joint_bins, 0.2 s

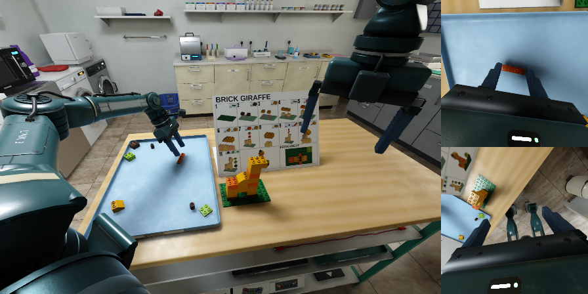R joints 122 10 -95 76 120 -97 67, 444 6 315, 0 0 -100, 0 -100 0, 110. L joints 98 71 -115 68 121 -70 -77, 487 495 58, 15 -33 -93, -91 -42 0, 53. Torso joints 380. Base. Camera 103 47 483, 68 43 -59, 54 -84 0

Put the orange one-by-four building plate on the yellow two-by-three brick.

128 128 128 128 128 128 128 255 128 128 128 127 128 128 127 177 128 128 128 128
